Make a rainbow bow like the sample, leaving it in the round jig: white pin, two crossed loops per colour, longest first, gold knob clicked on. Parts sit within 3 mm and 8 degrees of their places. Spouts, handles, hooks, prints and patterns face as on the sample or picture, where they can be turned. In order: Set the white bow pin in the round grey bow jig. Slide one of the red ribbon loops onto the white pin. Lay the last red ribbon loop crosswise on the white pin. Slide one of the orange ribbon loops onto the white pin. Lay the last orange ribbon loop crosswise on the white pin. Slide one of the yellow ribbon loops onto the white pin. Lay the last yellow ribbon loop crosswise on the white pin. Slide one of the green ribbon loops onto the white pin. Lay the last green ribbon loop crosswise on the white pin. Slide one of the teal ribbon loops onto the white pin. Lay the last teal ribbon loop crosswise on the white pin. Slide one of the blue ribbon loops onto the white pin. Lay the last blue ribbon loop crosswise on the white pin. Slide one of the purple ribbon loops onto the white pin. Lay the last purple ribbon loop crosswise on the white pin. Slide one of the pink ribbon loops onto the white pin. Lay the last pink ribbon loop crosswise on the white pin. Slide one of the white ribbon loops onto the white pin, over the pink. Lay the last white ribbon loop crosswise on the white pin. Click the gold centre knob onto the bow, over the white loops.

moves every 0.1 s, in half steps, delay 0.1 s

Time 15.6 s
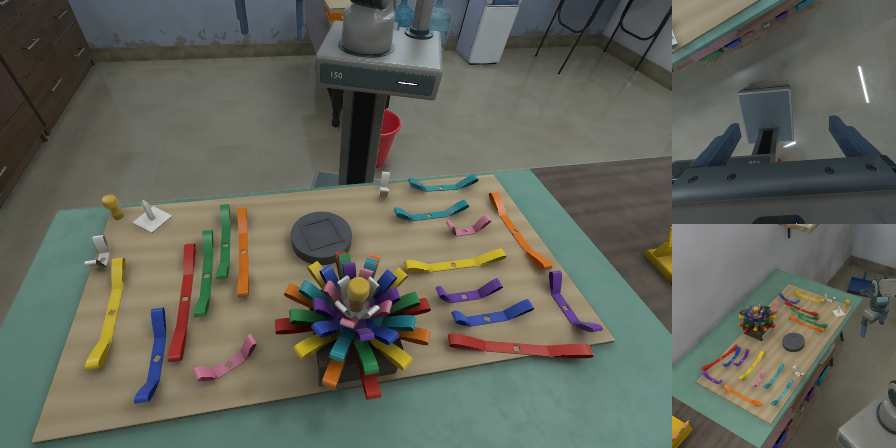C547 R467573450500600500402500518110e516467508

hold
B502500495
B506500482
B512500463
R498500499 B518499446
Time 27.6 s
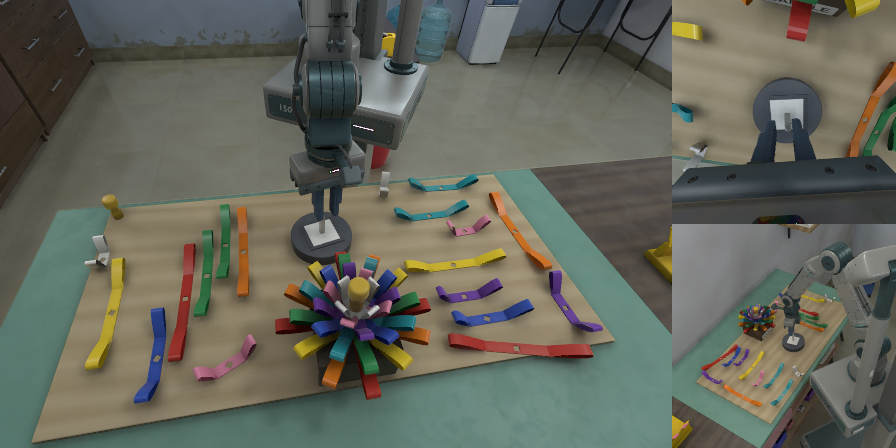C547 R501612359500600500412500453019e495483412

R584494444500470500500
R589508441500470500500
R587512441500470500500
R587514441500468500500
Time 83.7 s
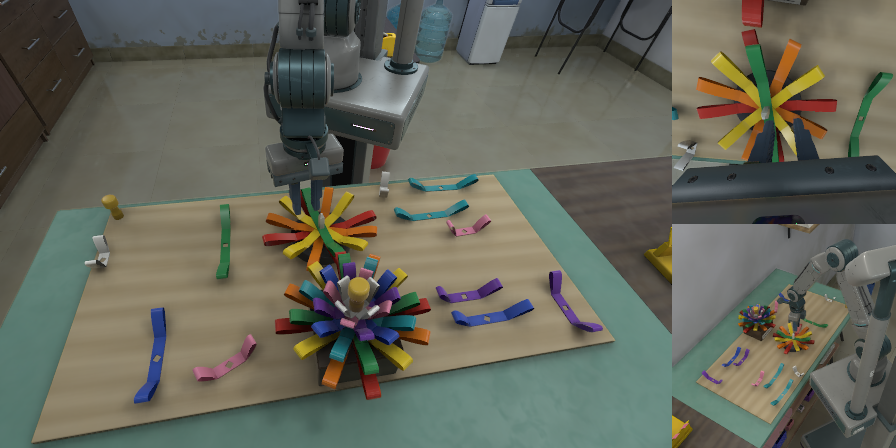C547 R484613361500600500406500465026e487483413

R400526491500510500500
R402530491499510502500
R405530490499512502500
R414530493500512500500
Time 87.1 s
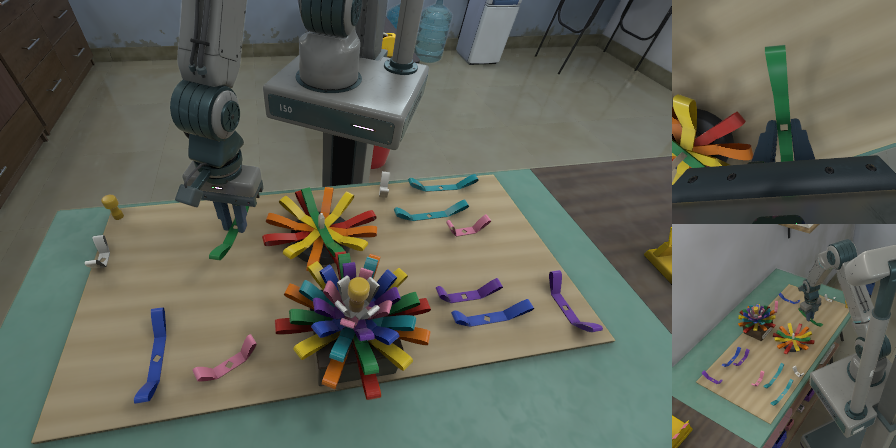C547 R459621358500600500402500522017e478490406

R551480505500538500500
R551482505500538500500
R553486506500538500500
R551488505500536500500
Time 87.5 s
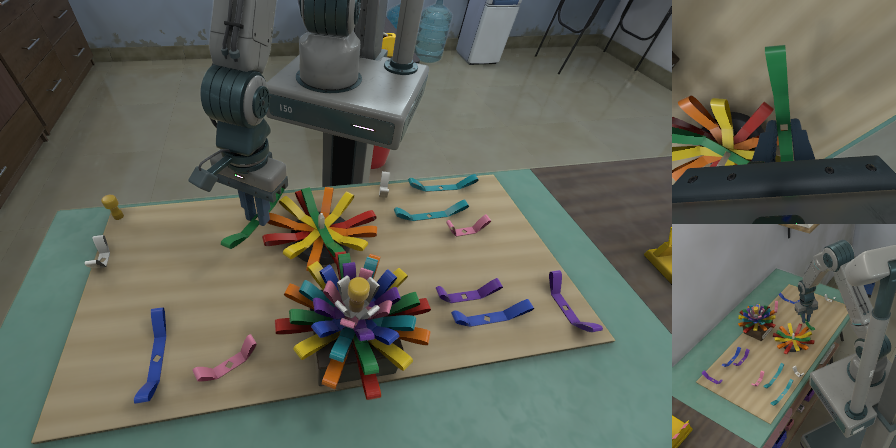C547 R470617360500600500413500549017e488487409

R553490506500536500500
R553488504500538500500
R553490506500538500500
R553492506501538498500
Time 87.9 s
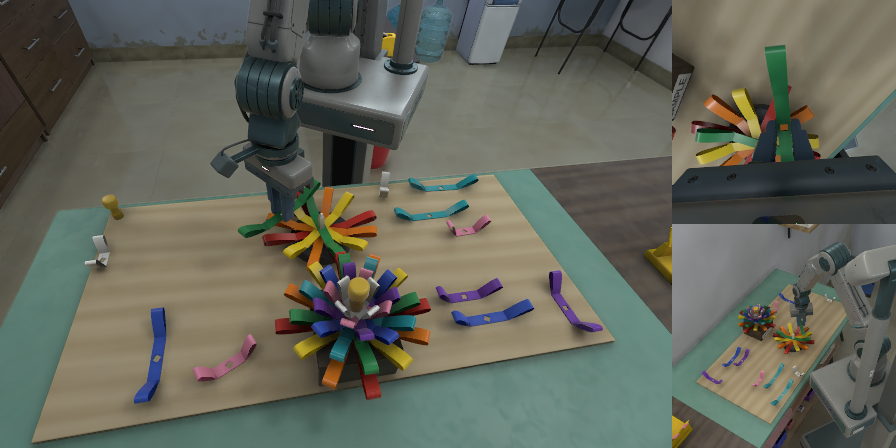C547 R480615360499600500427500568017e495485410

R553492506501538498500
R553492506500536500500
R551496505500536500500
R543502505500534500500
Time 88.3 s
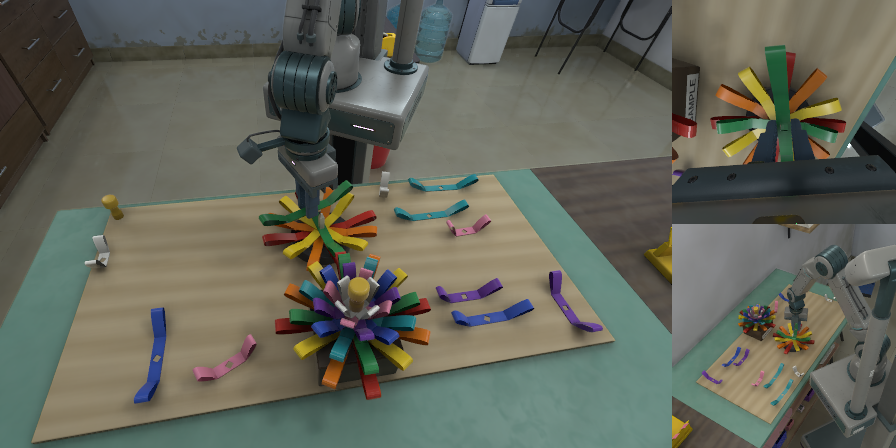C547 R491614362500600500448500585017e503483412

R524504503500522500500
R508502500500508500500
hold
hold
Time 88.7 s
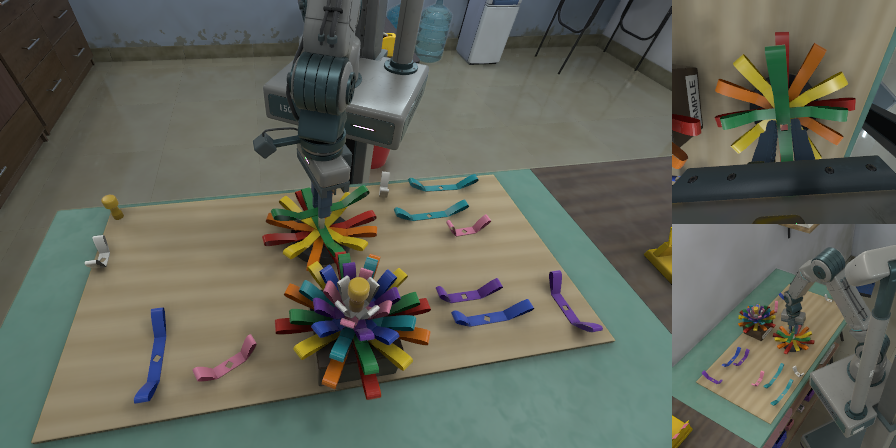C547 R496614362500600500460500592017e508484413

R498504499500500500500
R498510499
R500516500
R500520500
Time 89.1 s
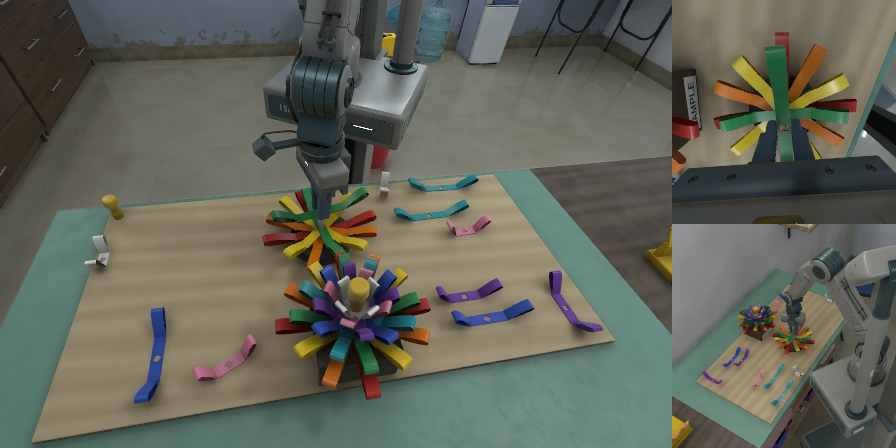C547 R496616362500600500460500592017e508485411

R499524502
R499528502
R500528500
R500526500
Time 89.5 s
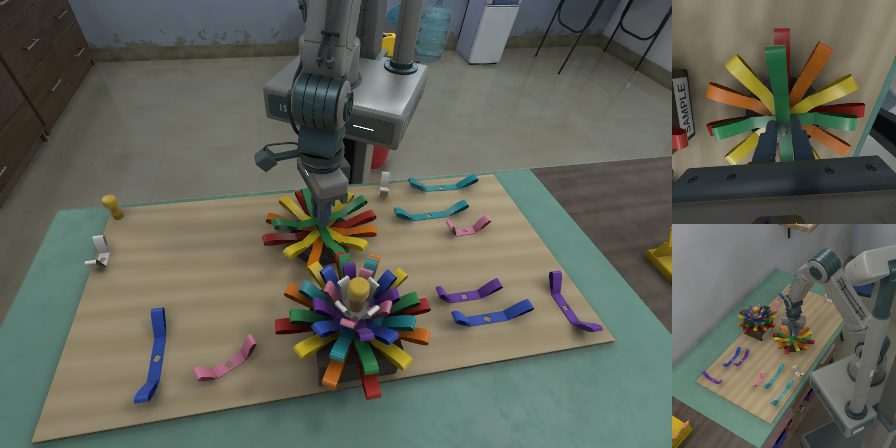C547 R496622362500600500460500592017e507487407

R500518500
R500512500500500500510
R500506500500500500506
hold
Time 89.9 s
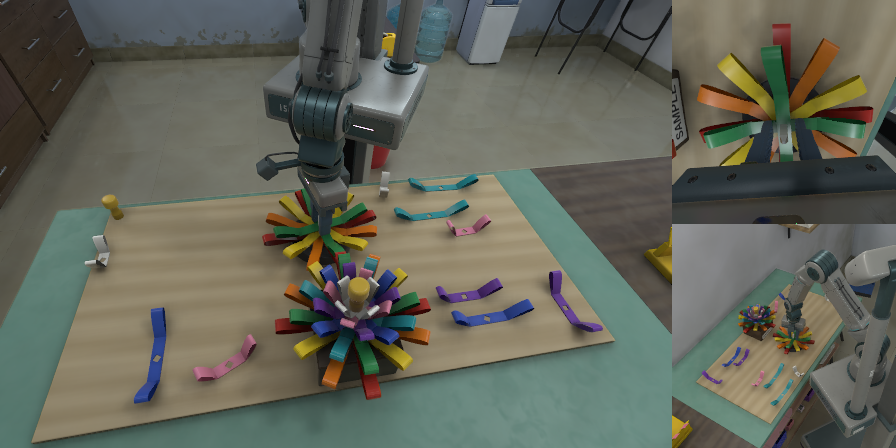C547 R496625362500600500460500592026e507489405

hold
hold
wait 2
R500480500
R502458501
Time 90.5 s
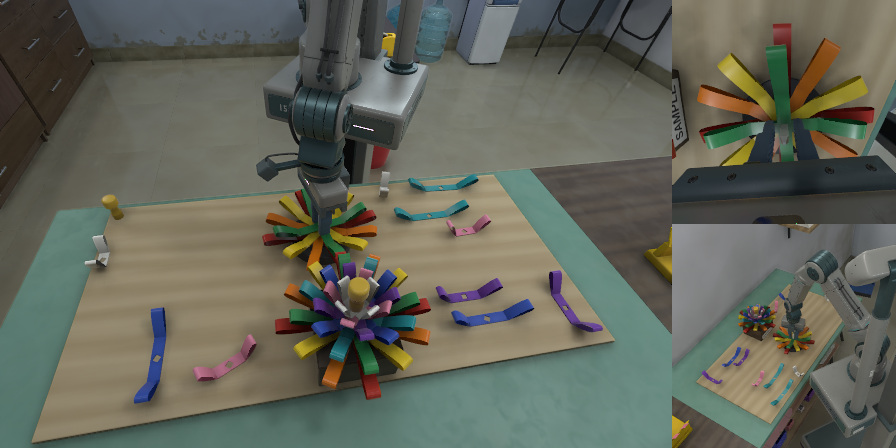C547 R496623362500600500460500592023e507488406

R520448508500502500500
R545452516500506500500
R572470524500508500500
R591492532500508500500
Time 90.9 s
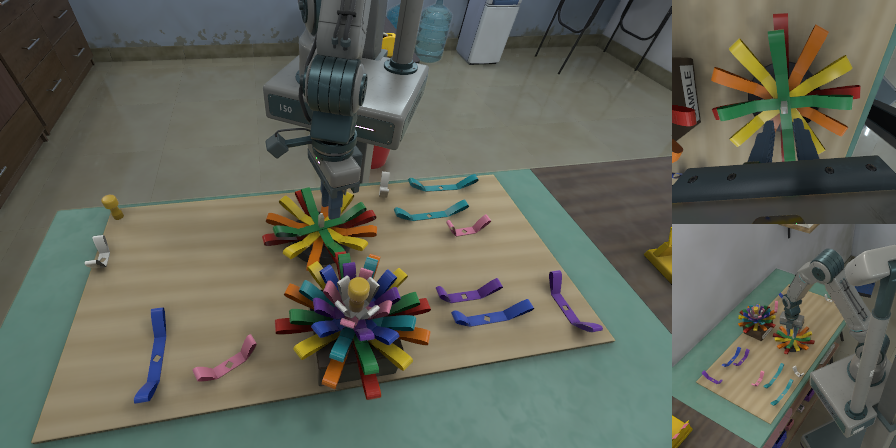C547 R502614364500600500463500593023e510484413

R596506534502508501500
R599510532502508501503
R599512532500508500500
R598512534501510498500
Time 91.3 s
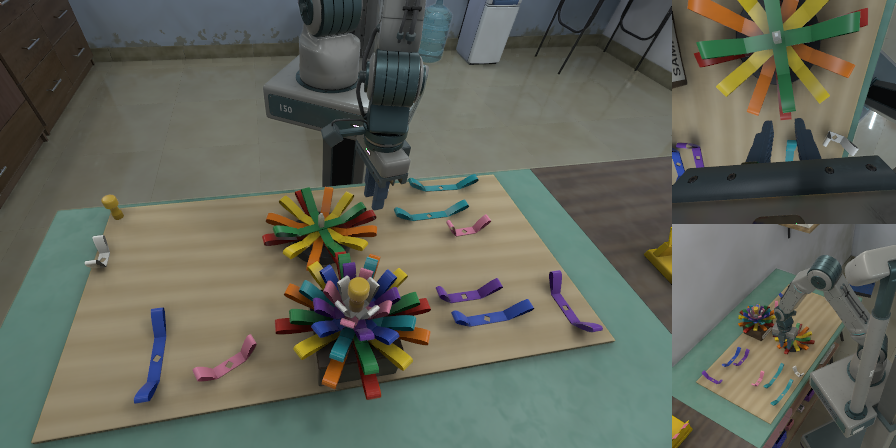C547 R525616371499600500469500595026e524483420

R596514534501510498500
R593518530500508500500
R586522528500508500500
R574524525500508500500
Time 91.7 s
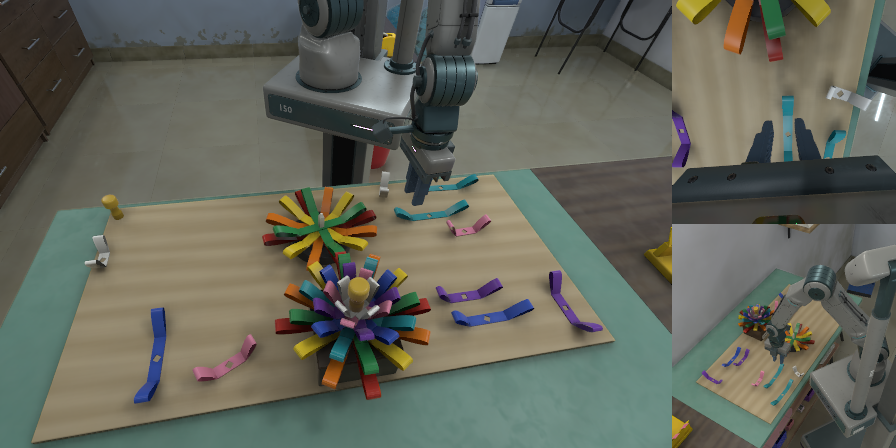C547 R543619377499600500475500597026e533484423

R551528518501510498500
R531526509499508498500
R513518504
R504506501500502500500
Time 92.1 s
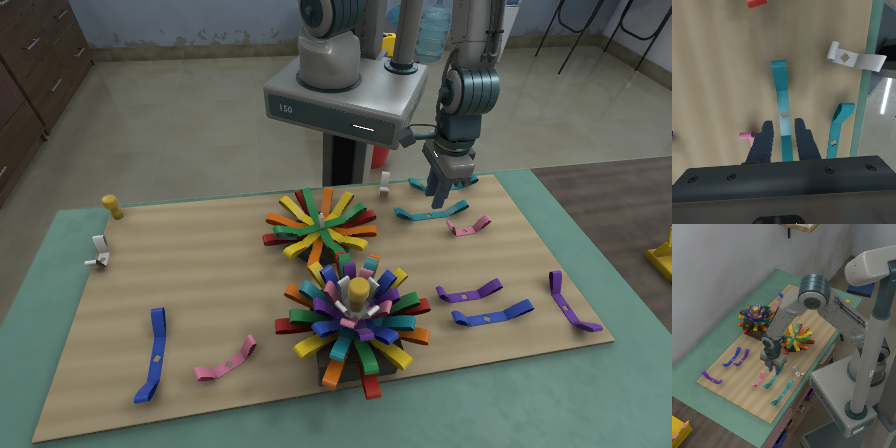C547 R553624381500600500481500598026e541488423

hold
hold
R498518499
R500536500
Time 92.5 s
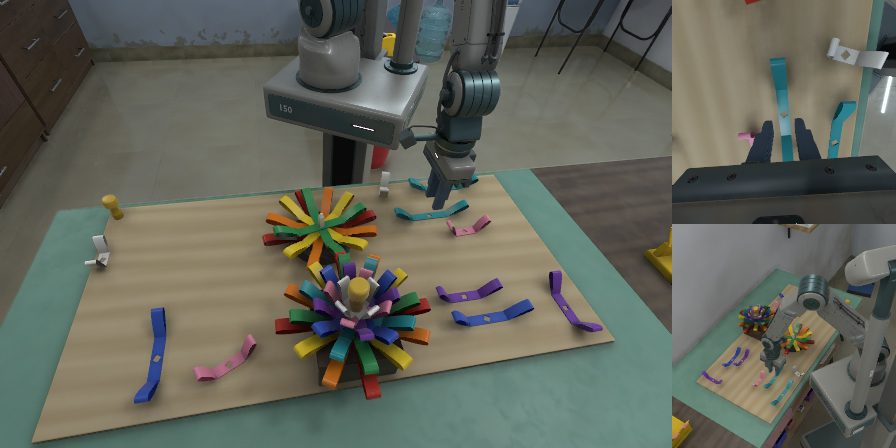C547 R553626381500600500481500598026e542489422

R500544500
R500540500
R500528500
R500518500
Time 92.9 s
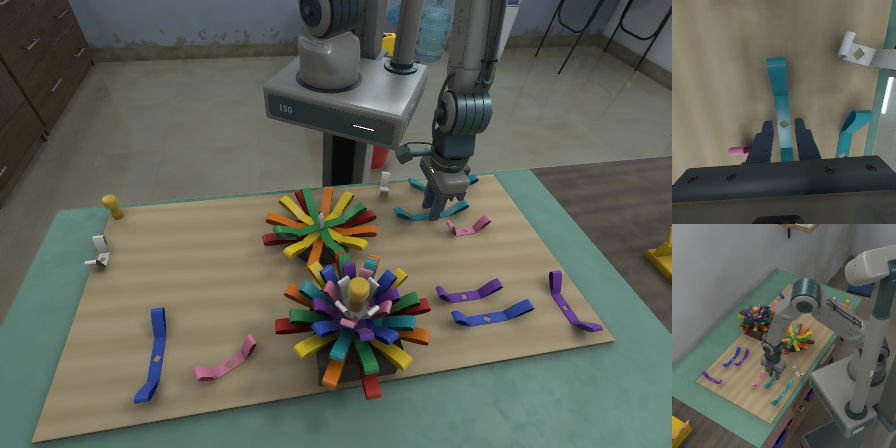C547 R553634381499600500481500598026e544494417

R500508500
hold
hold
R500500500500500500487
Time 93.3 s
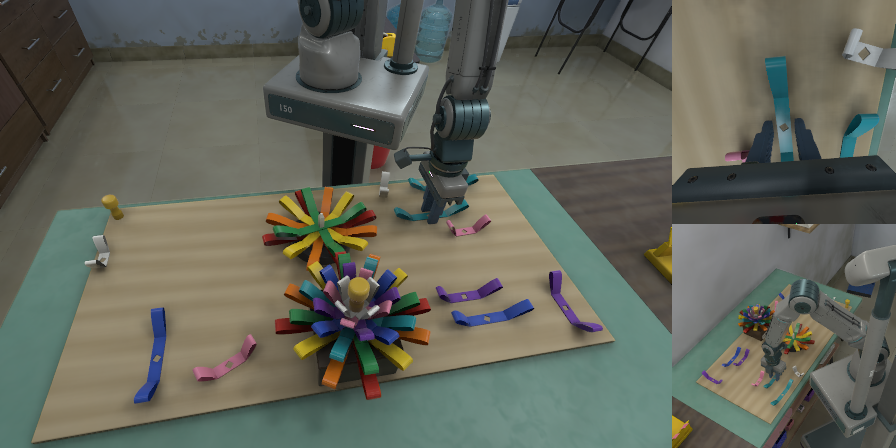C547 R553635381500600500481500598026e544495416

hold
hold
hold
R500500500500500500495
hold
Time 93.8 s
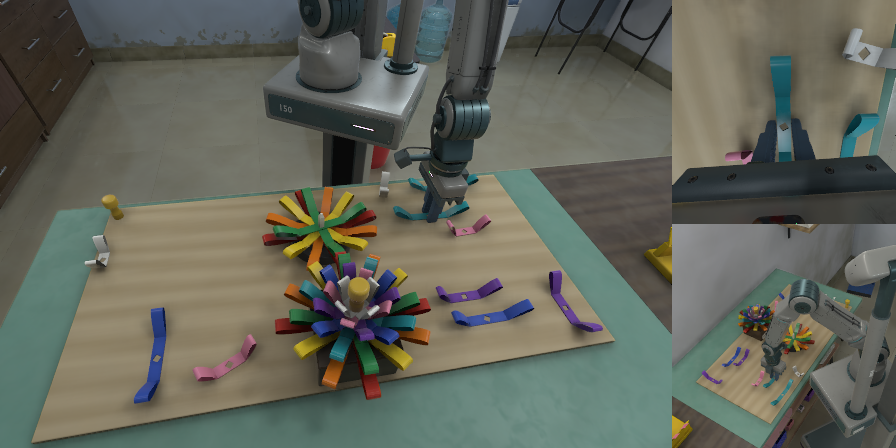C547 R553635381499600500481500598018e544495416

hold
R498478501500492500500
R494456500500482500500
R487440496500472500500
R477436493500468500500
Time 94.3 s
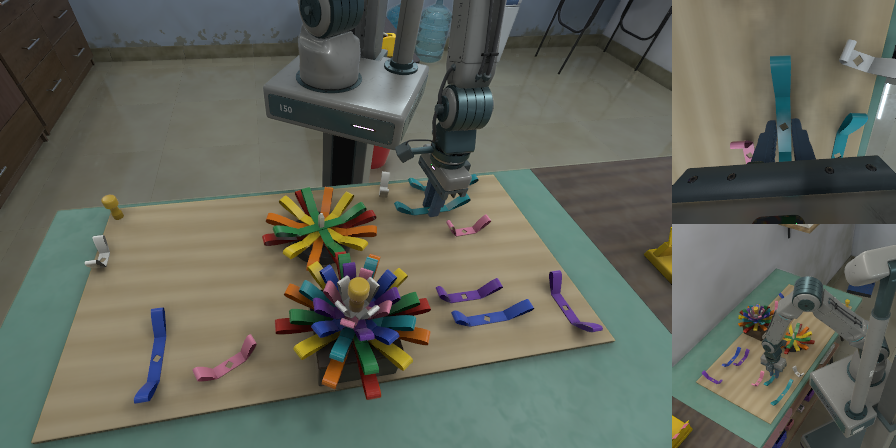C547 R552627380500600500470500595018e541490420

R464440489500466500500
R452448485500464500500
R441460480500464500500
R436470478500464500500
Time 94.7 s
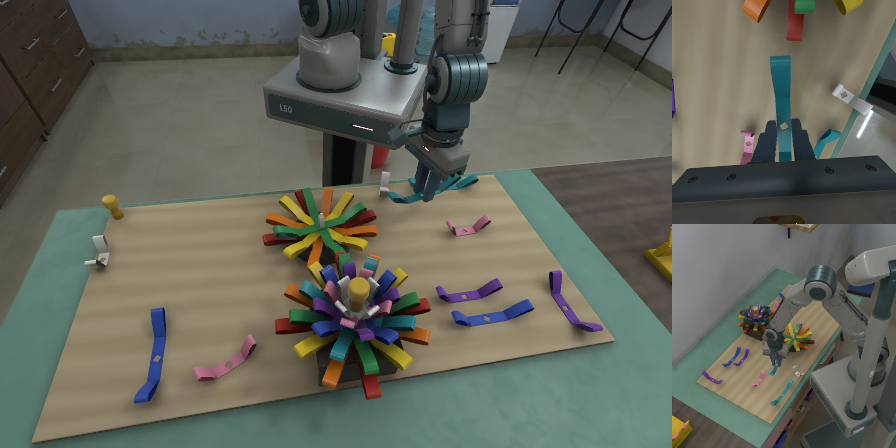C547 R544617378500600500449500586018e533484423

R432480477500464500500
R432486477499464502500
R430492477499464502500
R430496477500466500500
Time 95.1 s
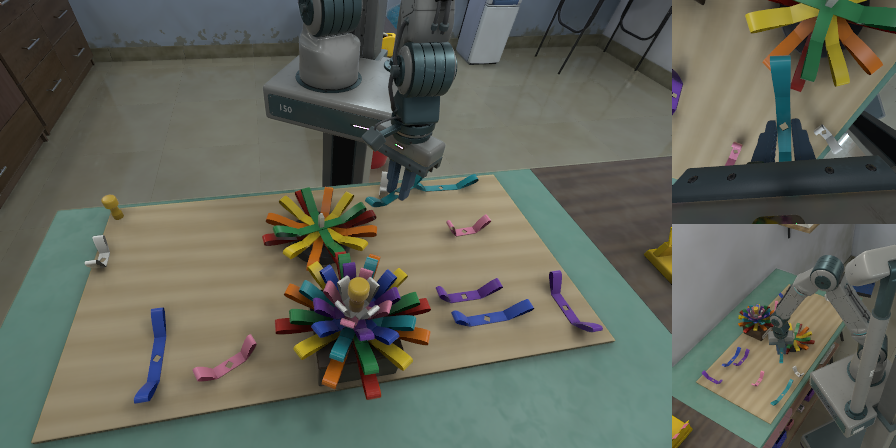C547 R528613372500600500426500567018e519480421

R428498476500466500500
R428498476500464500500
R430498477500464500500
R430500477500464500500
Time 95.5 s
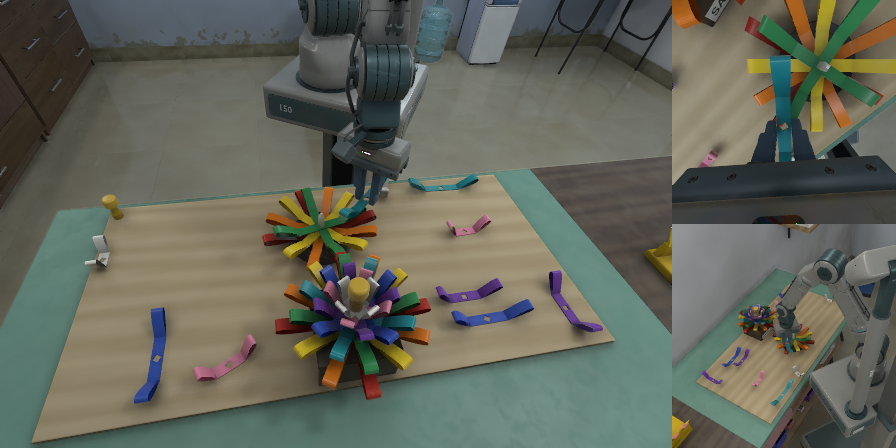C547 R513613367500600500411500546018e509481417

R430500477499464502500
R434502478499464502500
R443506481500466500500
R457508485500468500500
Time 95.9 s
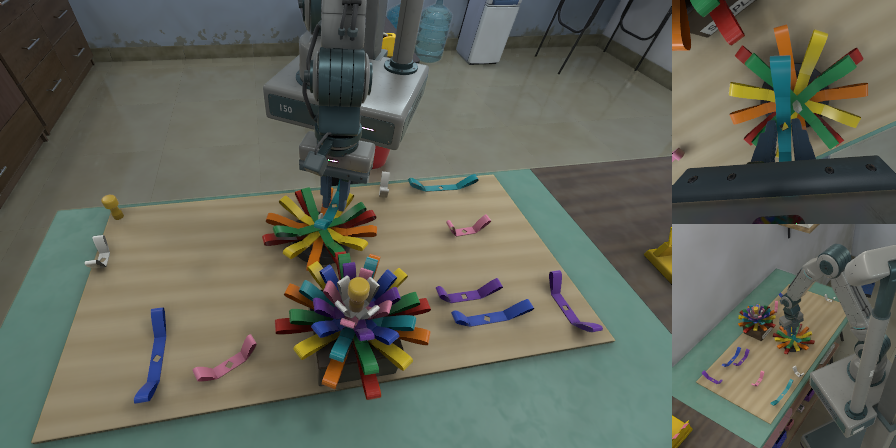C547 R499613363500600500402500521018e500482414

R477506493500480500500
R494502498499492502500
hold
R500500500500500500500
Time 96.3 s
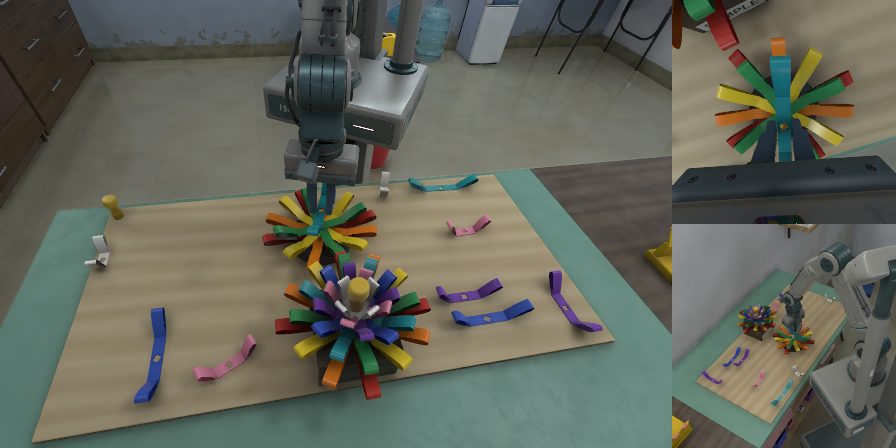C547 R496614362499600500401499511018e498483413

hold
hold
R500504500500498500500
R499510502500494500500
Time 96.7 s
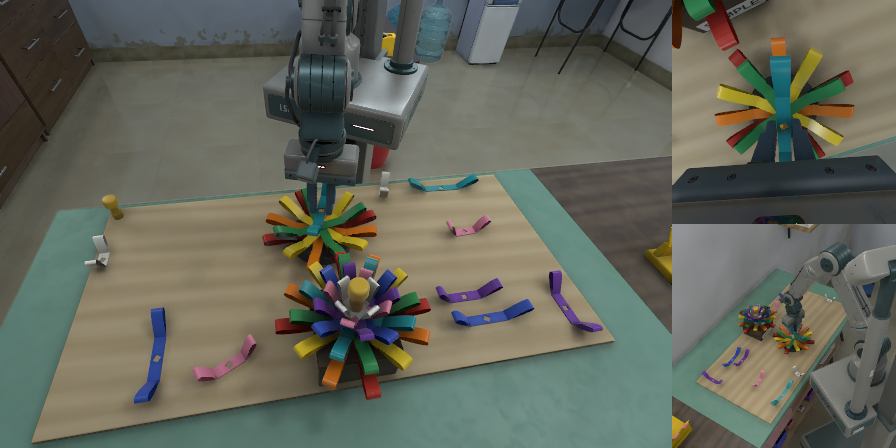C547 R496614362500600500401500511018e498483413

R499518502
R499522502
R500530500
R500534500
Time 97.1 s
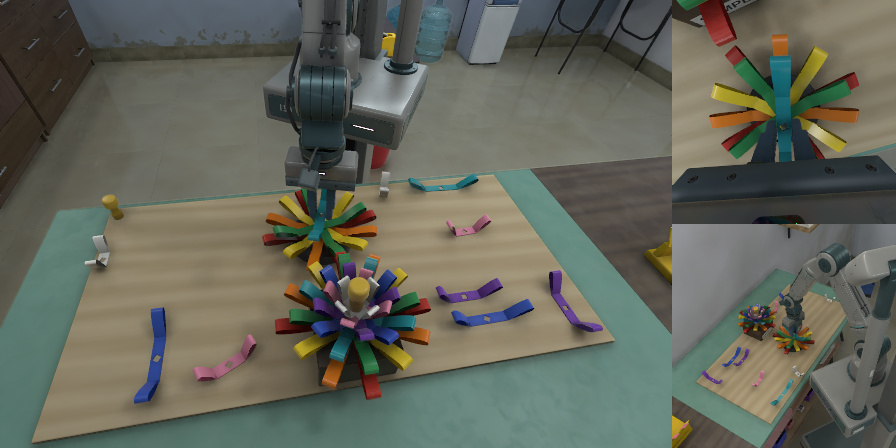C547 R496618362500600500400500509018e498484411

R500532500
R500522500500500500510
R500512500500500500505
hold
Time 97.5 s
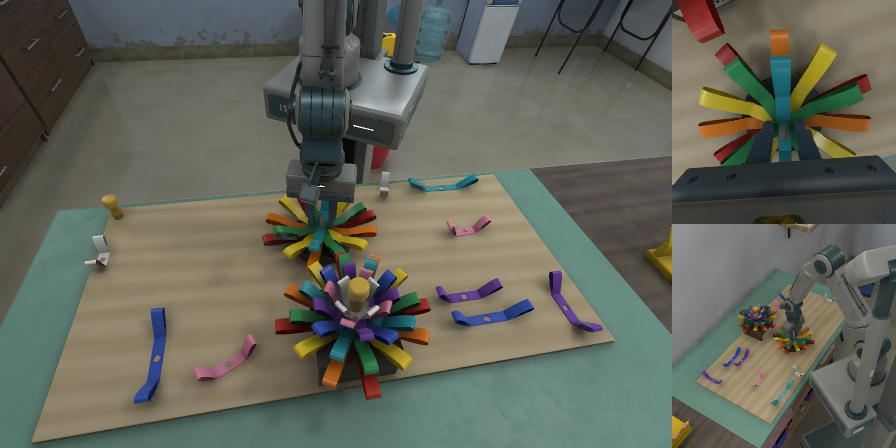C547 R496624362500600500400500509023e498488406

hold
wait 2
R500476500
R502452501500502500500
R515440511500512500500
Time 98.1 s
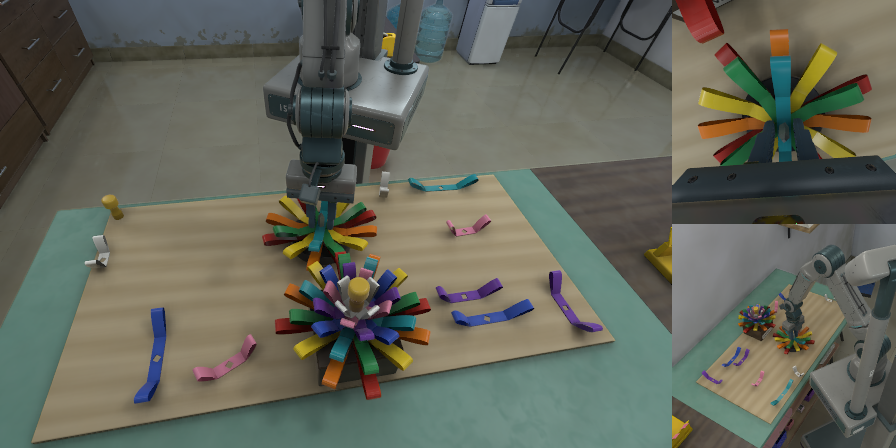C547 R496621362500600500400500509023e498485409

R533444523500524500500
R553464533500532500500
R566486539500536500500
R571502542500536500500
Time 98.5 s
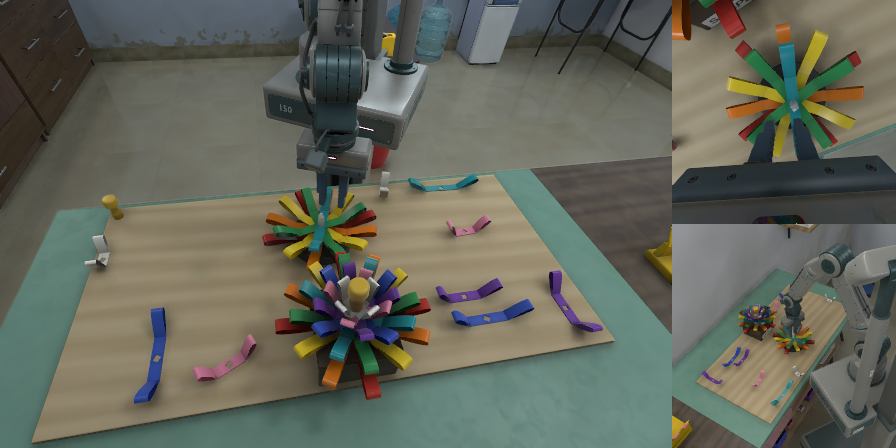C547 R504611367500600500404500527023e505480418

R573508543500536500500
R570510544501538498500
R570512544501538498503
R570514544500538500500
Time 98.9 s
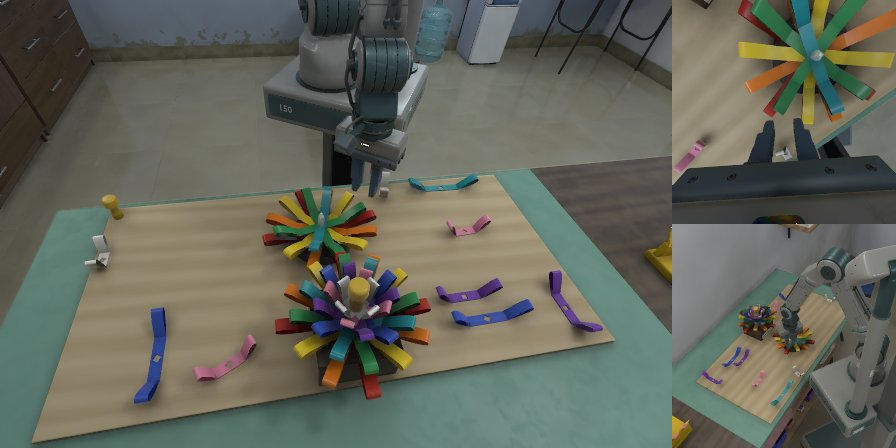C547 R518613375500600500413500549023e512479421

R572516545500538500500
R570516544500538500500
R569514542500538500500
R571514542501536498500
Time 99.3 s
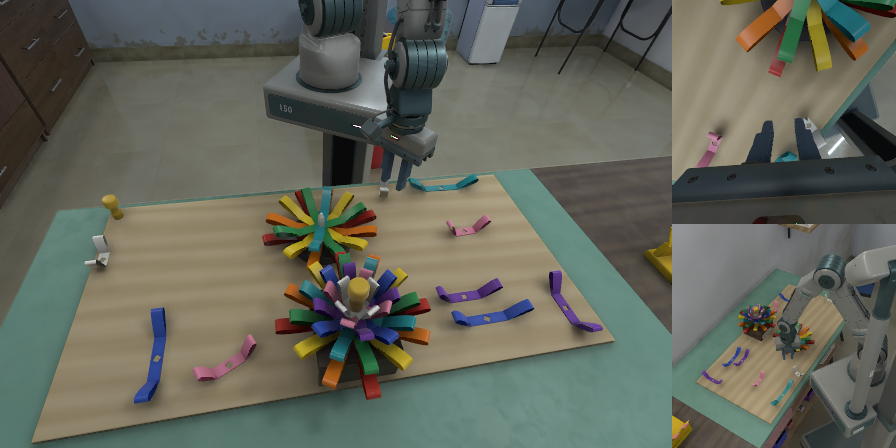C547 R533616384499600500430500571026e523479425

R570514544501536498500
R570516544500538500500
R570516544500538500500
R571516542500538500500
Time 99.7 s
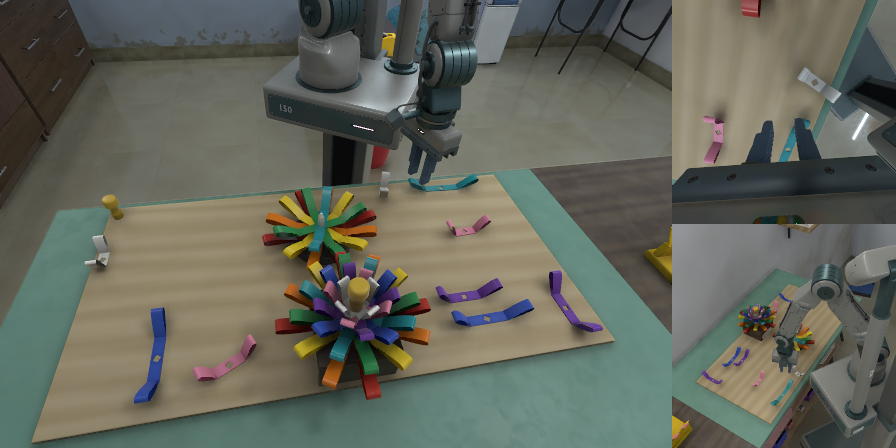C547 R547619394499600500452500588026e534481430

R565518541501536498500
R553520533501536498500
R539518524500534500500
R521510513500522500500
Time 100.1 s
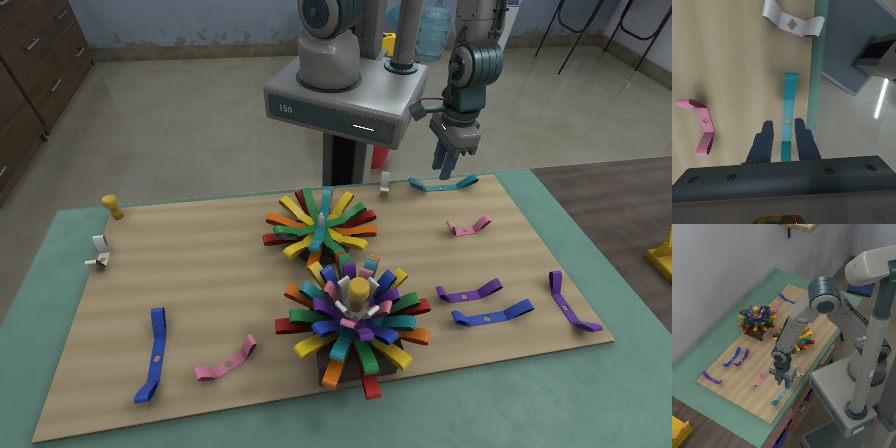C547 R562624402500600500481500598026e547485437

hold
R500500500
hold
R500504500500500500500
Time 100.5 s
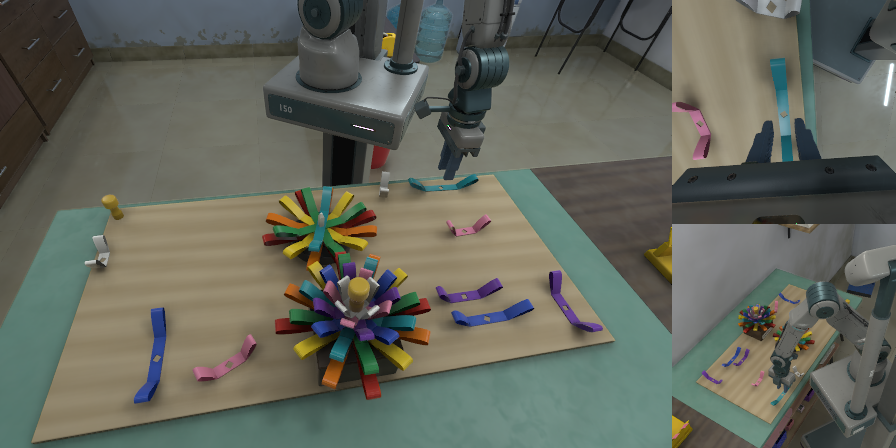C547 R564624403500600499487500599026e547485437

R500518500
R501536498
R501542498
R500540500
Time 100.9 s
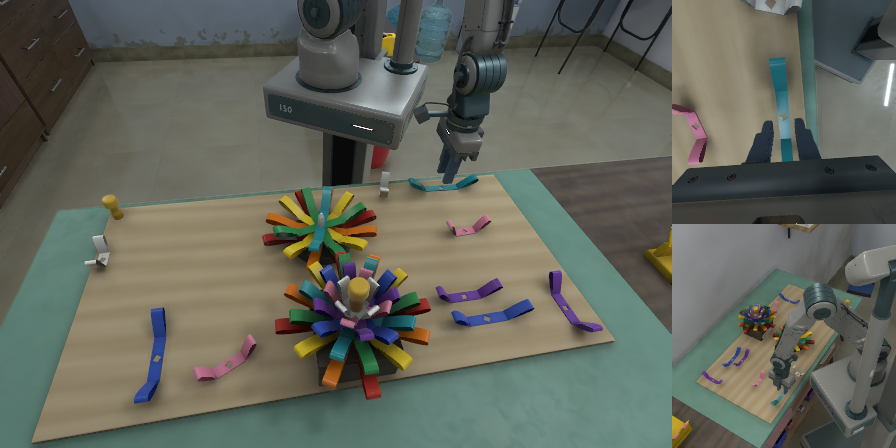C547 R564630403499600500487500599026e550489433

R499530502
R500518500
R500508500
hold
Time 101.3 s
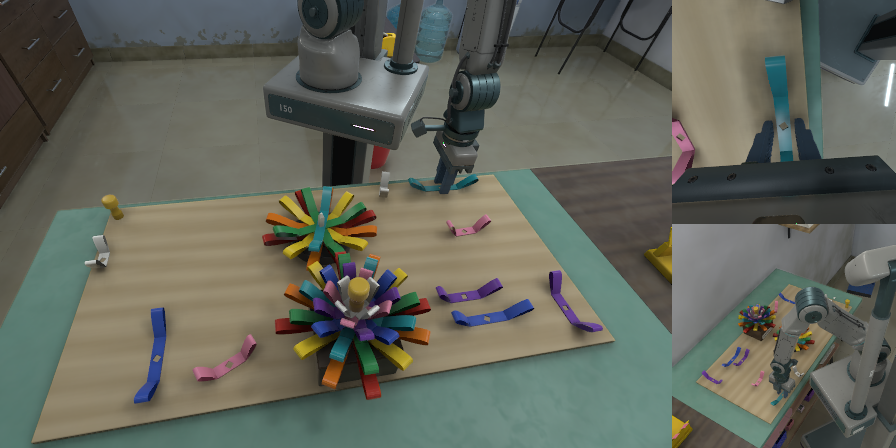C547 R564635403499600500487500599026e552492429

hold
R500500500500500500487
hold
hold
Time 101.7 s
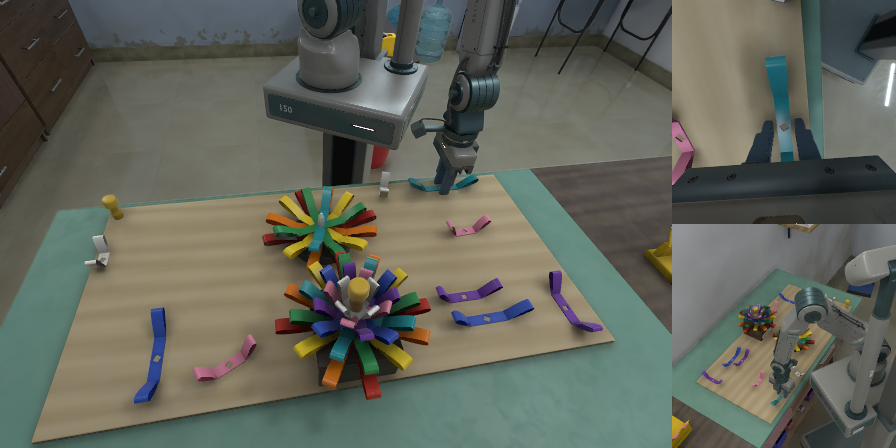C547 R564635403500600500487500599018e552492429

hold
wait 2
R494480498
R484460491500504500500
R459450475500506500500
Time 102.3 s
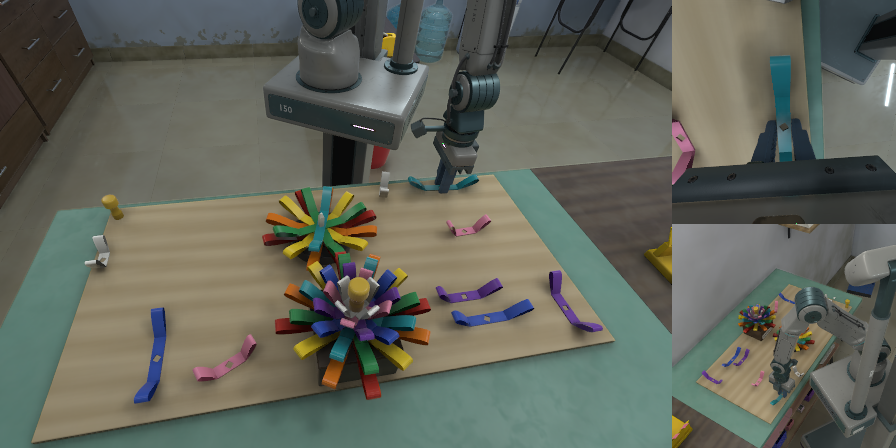C547 R564634403500600500487500599018e551491430

R436452462500508500500
R421458451500508500500
R413464449500508500500
R410472445502508501500
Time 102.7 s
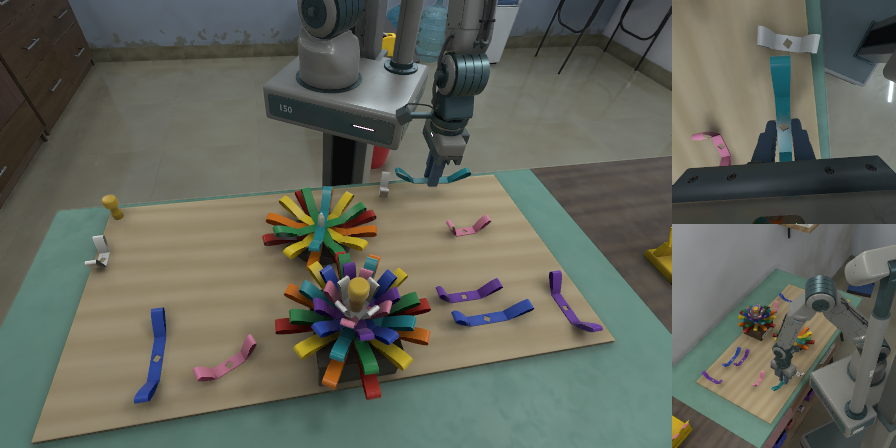C547 R552624396500600499492501600018e541484431

R409476443500508500500
R409476443500508500500
R410476445499508502500
R410476445499508502500
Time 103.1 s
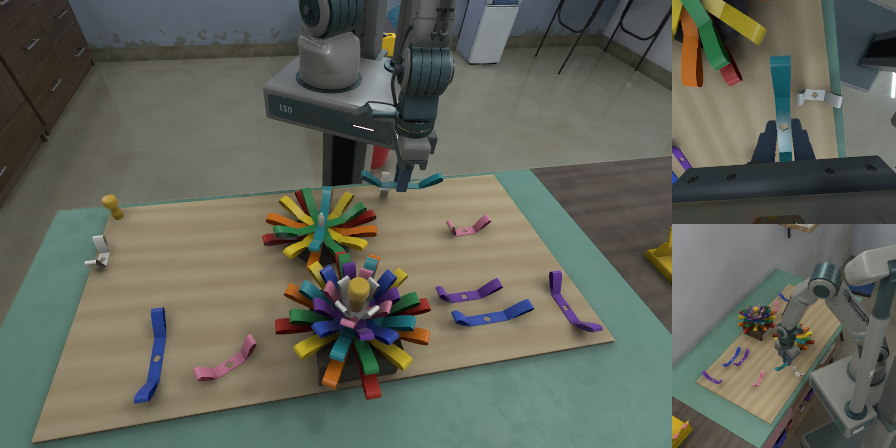C547 R533618384500600500498500600018e529481426

R410476445500506500500
R408478445500506500500
R409482443499508502500e470508474
R418488448499508502500e477512472
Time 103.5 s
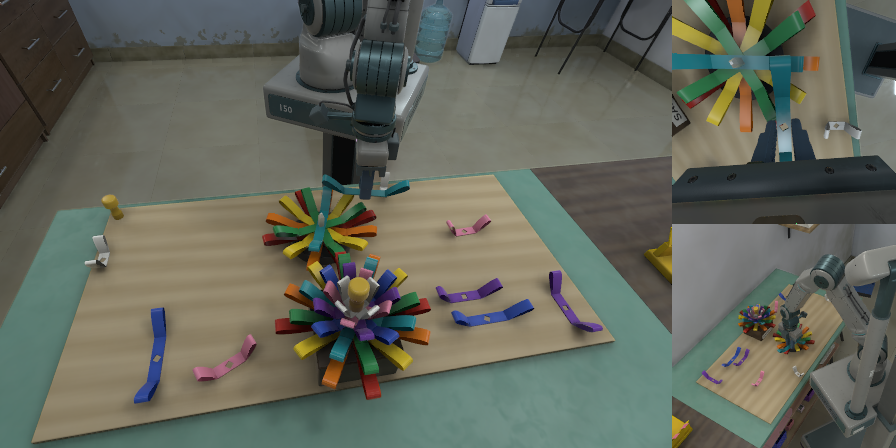C547 R513613373500600500503500600018e520480421

R428496455500508500500
R445508469500508500500
R463516478500508500500
R485514489
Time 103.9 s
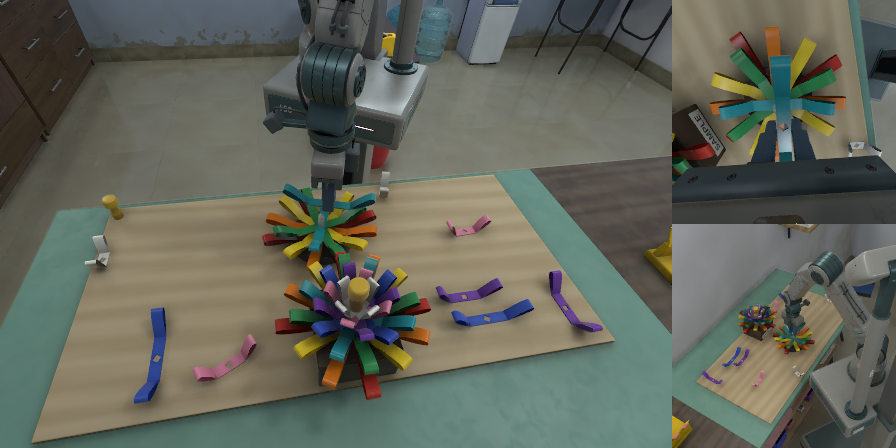C547 R498612363500600500509500600018e515483415

hold
hold
hold
hold
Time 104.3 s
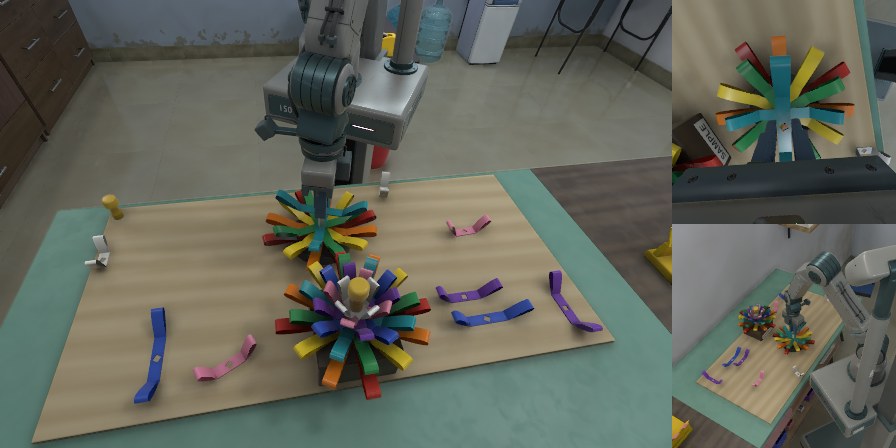C547 R496614362500600500511500599018e514485412

R500506500500498500500
R499510502
R500516500500498500500
R500520500
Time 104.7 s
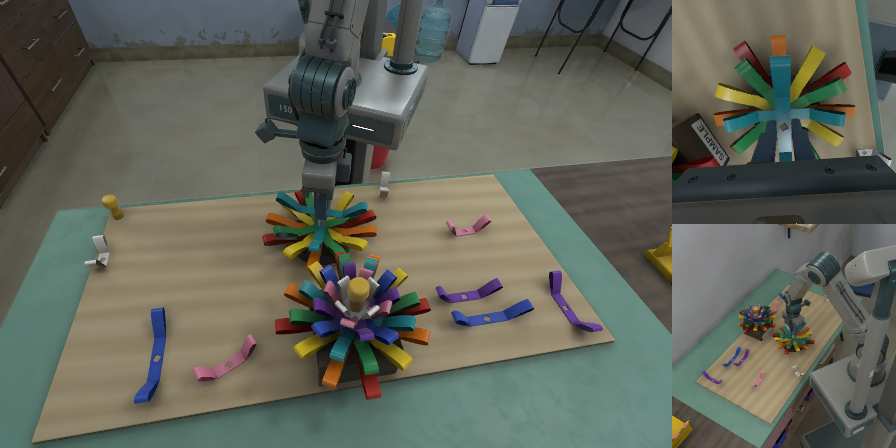C547 R496615362500600500510500599018e514485412

R500528500
R498532501
R500530500
R500520500500500500510
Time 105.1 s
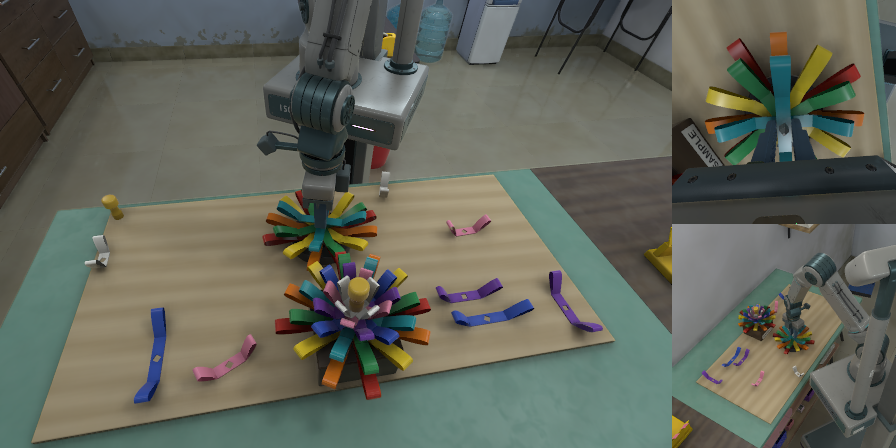C547 R496621362500600501510500600018e514488408

R500510500500500500505
hold
R500500500
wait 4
R500476500
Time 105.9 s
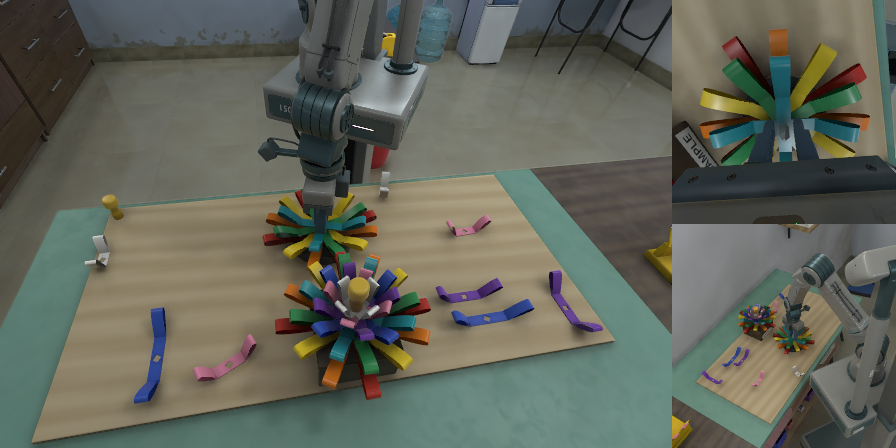C547 R496624362500600501510499600023e513490406

R503452497
R525440487498496499500
R552446472500492500500
R576468456499492502500
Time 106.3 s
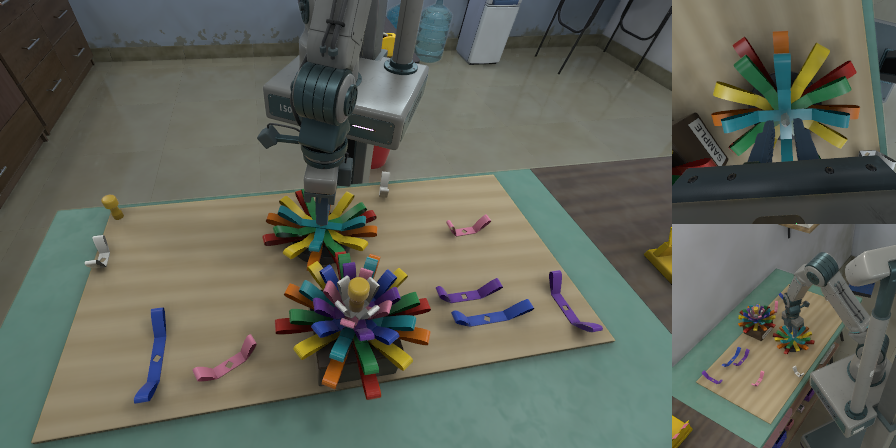C547 R498615361500600500509500600023e515486411

R592494446499492502500
R598512444500490500500
R598518444501490498503
R598518444500490500500
